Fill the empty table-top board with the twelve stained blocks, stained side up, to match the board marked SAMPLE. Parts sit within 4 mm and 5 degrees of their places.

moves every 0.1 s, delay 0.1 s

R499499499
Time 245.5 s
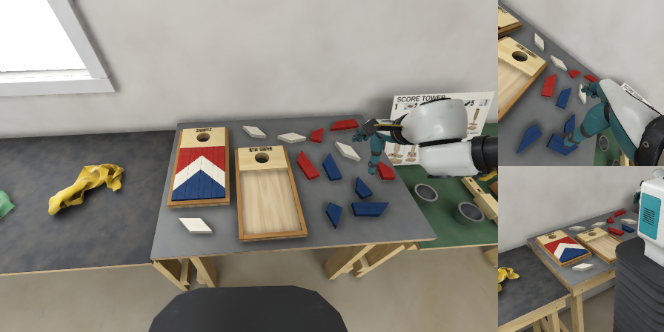C552 R579616349500600500500500600096t515488623i521606624m504606625r487607622l472604602e611521266 E499550

hold
Ri501500500r500489501l500498501
R498498500i502500500m501500500r500458494l502476507
Ri502500500m502500500r502437467l506446496
Rm502500500r503450448l507439468
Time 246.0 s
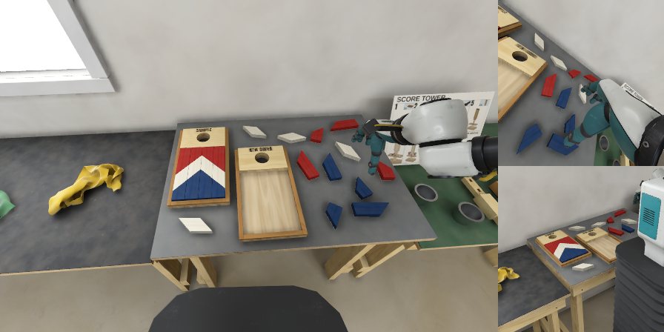C552 R579616349500600500500500600096t515488623i523605624m505606625r487576620l473589608e611521266 E499550

Rl505462455
Rl501489465
Rl500500486
Rt500501500i500499500m500499500r500501495l500501494
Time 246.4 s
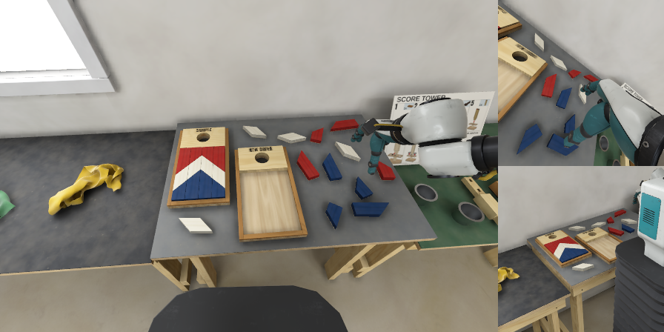C552 R579616349500600500500500600096t515488623i523606624m506606625r490540571l478538564e611521266 E499550

R499497499t500512501i500485501m500488500
R499495499
R499494499t500514501i501487500m500488500r500500499
Rt500512500i501489500m500488500
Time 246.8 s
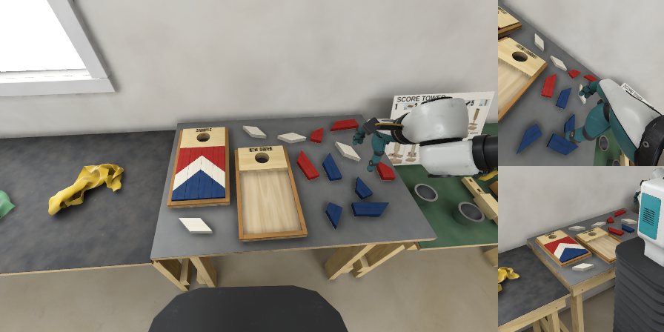C552 R579615349500600500500500600079t515499624i523591625m506595625r490540566l478539560e611521266 E499550

Rt500511500i500495500m500488500
Rt500506500i500495500m500495500
Rt500501500i500499500
Rt500507500i500495500m500497500r500500499l500501499
Rt500499500i500499500m500499500r499500500
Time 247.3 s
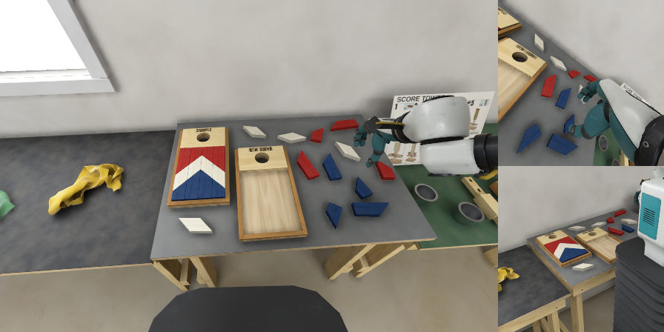C552 R579615349500600500500500600059t515510624i524583625m506585625r490540566l478539560e611521266 E499550

R498498499t500508500i500496500m500495500r500500499
R497497499t500499500i500501500m500499500r500500501l501500501
Rt500499500
hold
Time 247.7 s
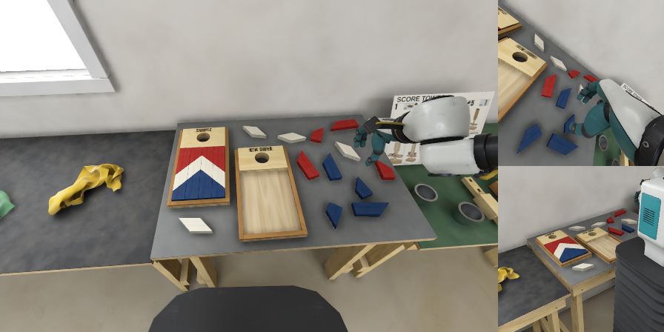C552 R579615349500600500500500600051t515514625i524580625m506581625r490540566l478540559e611521266 E499550

hold
Rr500500499
hold
B498499505
B494497514
B490495524
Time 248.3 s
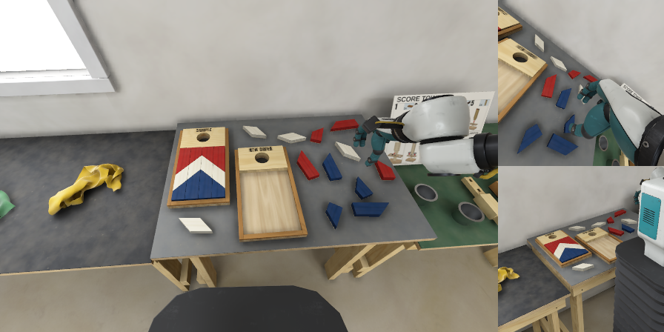C552 R579615349500600500500500600054t515512625i524582625m506582625r490540566l479539560e611521265 E499550

B487493533
B483492542
B479490551
B476488558
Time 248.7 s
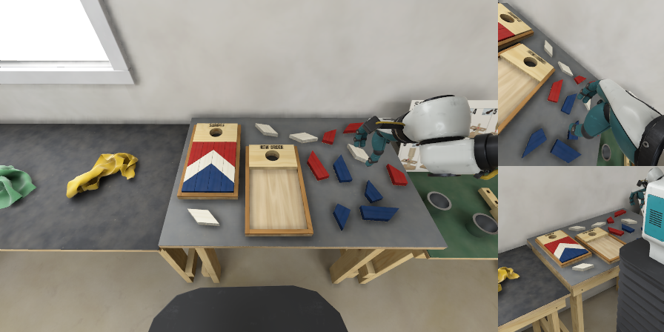C552 R579615349500600500500500600054t515512625i524582625m506582625r490540566l479539560e612521265 E499550

B474486566
B472484571
B470483576
B468482580
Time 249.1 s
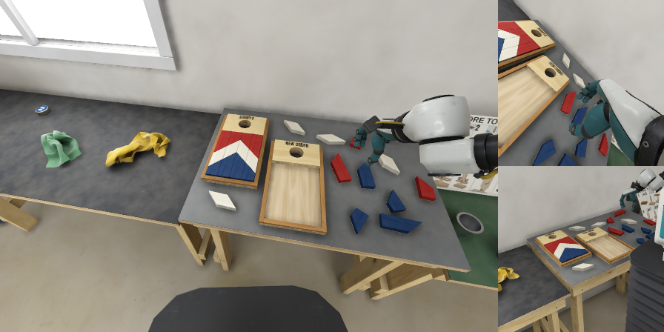C552 R579614349500600500500500600054t515512625i524582625m506582625r490540566l479539560e612521265 E499550

B466482585
B466481586
B466481586
B466481586
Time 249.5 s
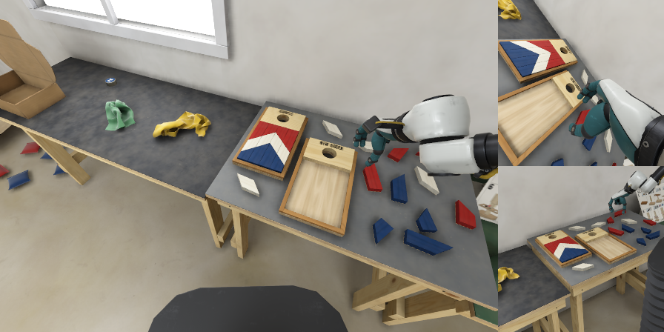C552 R579615349500600500500500600054t515512625i524582625m506582625r490540566l479539560e611521267 E499550

B466481584
B467482583
B469483579
B471484574
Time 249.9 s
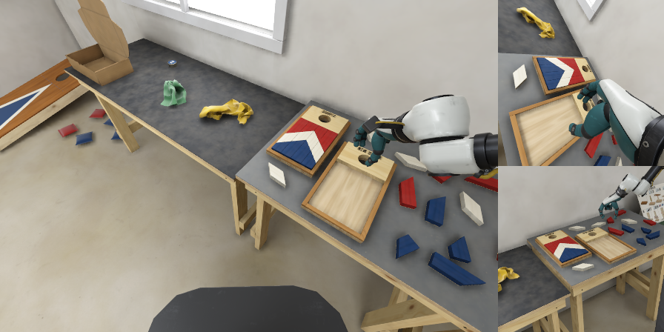C552 R579615349500600500500500600054t515512625i524582625m506582625r490540566l479539560e611521266 E499550

B473485568
R499499501 B475487561
B478489554
B481490546
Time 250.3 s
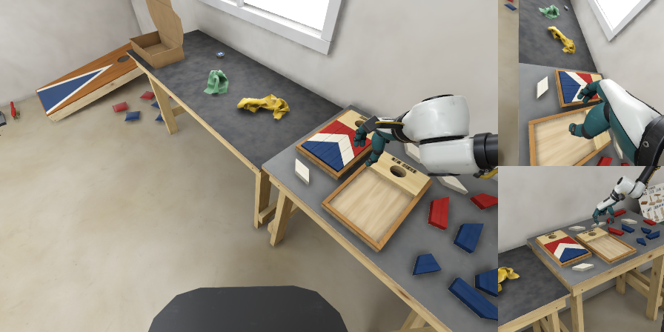C552 R579615349500600500500500600054t515512625i524582625m506582625r490540566l479539560e611520266 E499550

B485492538
B489494528
B493497519
B496498509
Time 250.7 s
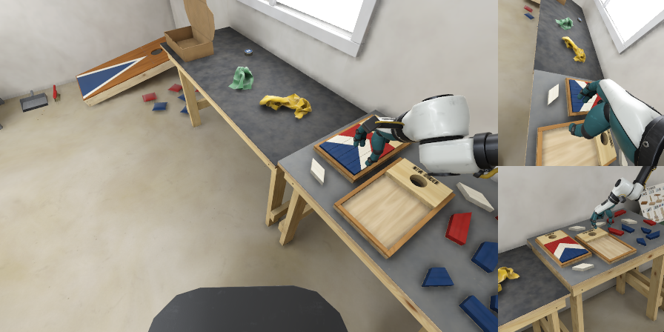C552 R579614349500600500500500600054t515512625i524582625m506582625r490540566l479539560e611520266 E499550

hold
hold
hold
hold
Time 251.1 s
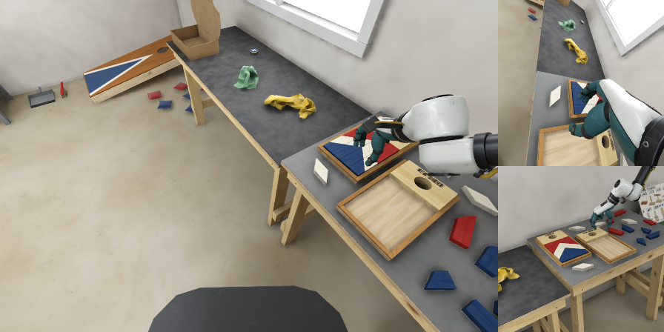C552 R579615349500600500500500600054t515512625i524582625m506582625r490540566l479539560e611520266 E499550

R501498500501500499500
R504497502502500498500
R509495505503500497500
R514493507505500496500
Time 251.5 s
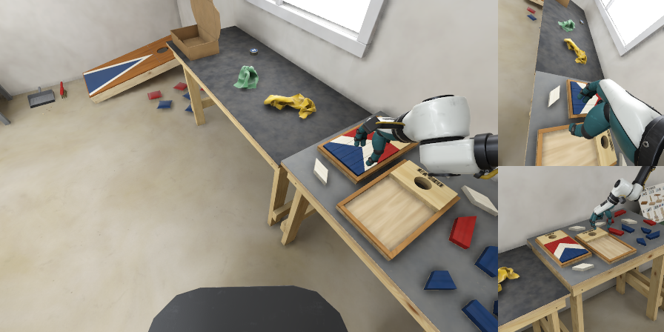C552 R579614350501600501500499600054t515512625i524582625m506582625r490540566l479539560e611521265 E499550

R520491509506500495500
R526490511508500493500
R532488512509501491500
R537487512510502489500
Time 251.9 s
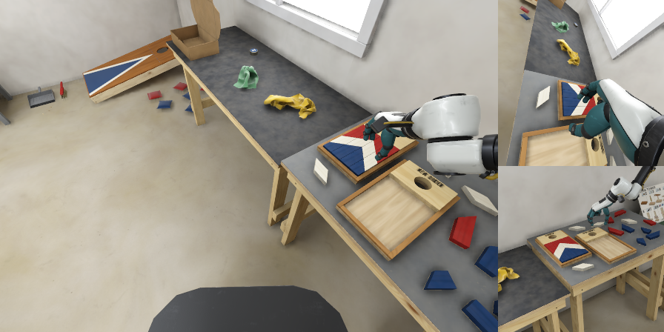C552 R587612353507599508499492600054t515512625i524582625m506582625r490540566l479539560e614524262 E499550

R544486511510503487500
R549486509511503486500
R554487507511504485500
R558488503510506483500
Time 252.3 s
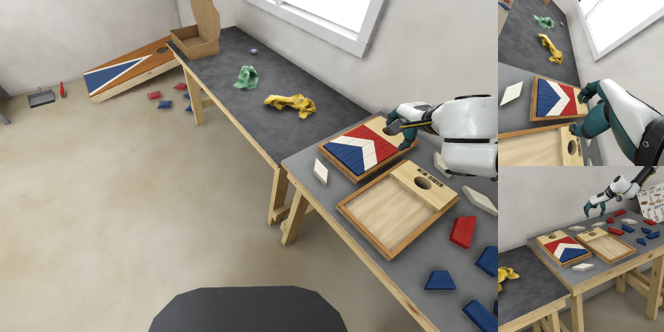C552 R604607358523595520500480598055t515512625i524582625m506582625r490540566l479539560e619532255 E499550

R563489499509508481500
R565491494508510480500
R567494488507511479500
R567498482505513479500
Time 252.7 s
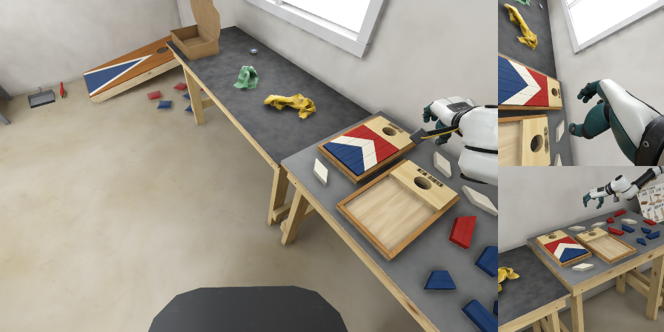C552 R628603358546585527503468595055t515512625i524582625m506582625r490540566l479539560e624546247 E499550

R567503475503515479500
R564509469501516479500
R560514463498518479500
R556518457497521481500e490551484
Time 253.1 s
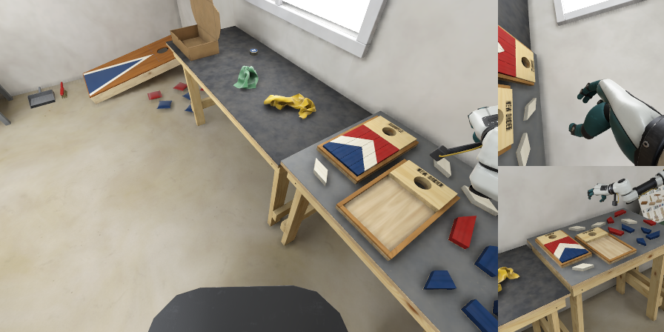C552 R654604349571568519510463592055t515512625i524582625m506582625r490540566l479539560e624565238 E499550

R554520451498526484500e486552487
R550526445501530489500
R543530442504534493500
R535536442508538499500
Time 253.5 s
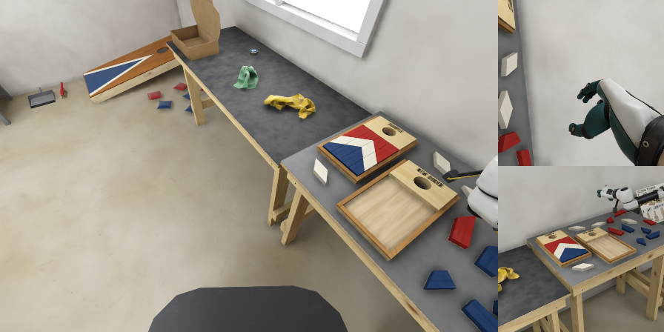C552 R675611330585552493531461587055t515512625i524582625m506582625r490540566l479539560e620583233 E499550

R524542447515541506500
R513547456521542511500
R500549466524541513500
R487551474523539513500
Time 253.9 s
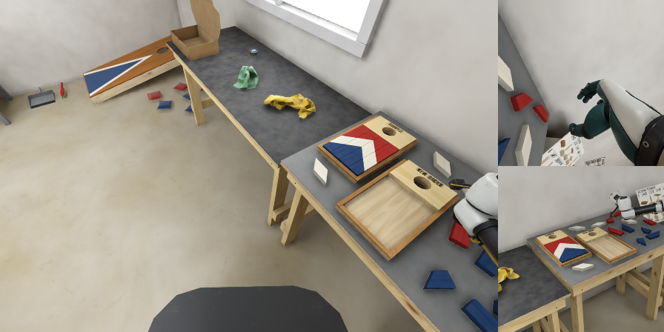C552 R685625311574557464565454560055t515512625i524582625m506582625r490540566l479539560e610602237 E499550

R475550483520537513500
R466548490516534512500
R460543498514532511500
R460535506514529510500
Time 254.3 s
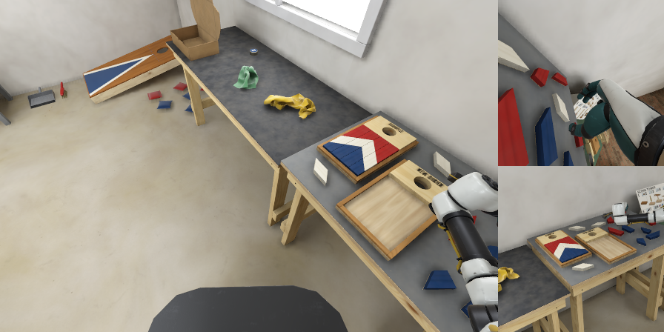C552 R677647301537581454591459502055t515512625i524582625m506582625r490540566l479539560e599612250 E499550

R469522513517527509500
R483509518521523508500
R496498518523519506500
R503493517522516505500
